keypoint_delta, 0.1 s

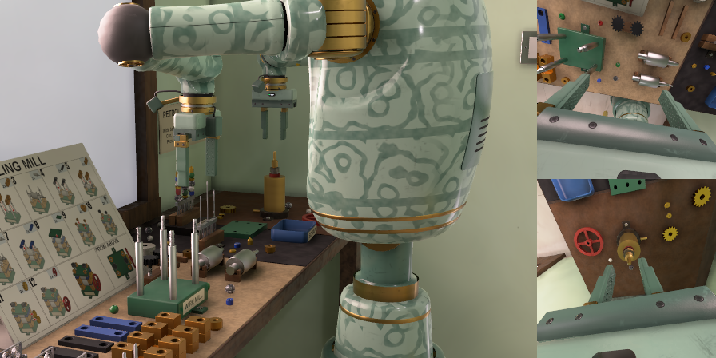R 17 267 2027, 1 100 0, -96 1 28, 38. L -134 270 1460, -1 100 0, 36 1 93, 110. Base. Camera 491, 0 19 98, 100 -1 0

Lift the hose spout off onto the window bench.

R500498502 L500500500 B500500500
